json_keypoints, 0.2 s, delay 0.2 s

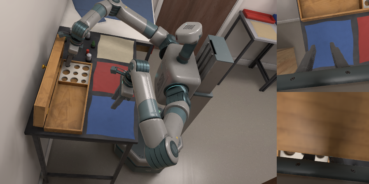R 682 -70 52, 25 0 -97, 0 -100 0, 28. L 409 276 178, 24 -1 -97, 0 -100 0, 45. Base. Camera 510 915 1054, -19 -62 -76, -97 2 23
{"right": {"points": [652.7, -69.7, 168.1, 682.3, -45.8, 51.8, 682.3, -93.8, 51.8]}, "left": {"points": [379.5, 277.2, 294.5, 408.5, 244.2, 178.2, 408.8, 308.8, 177.9]}, "base": [0.0, 0.0, 0.000]}

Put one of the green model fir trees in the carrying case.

{"right": {"points": [649.2, -77.9, 208.1, 678.8, -54.0, 91.8, 678.8, -102.0, 91.9]}, "left": {"points": [379.4, 277.2, 294.5, 408.4, 244.2, 178.2, 408.7, 308.9, 177.9]}, "base": [0.1, 0.0, 0.000]}
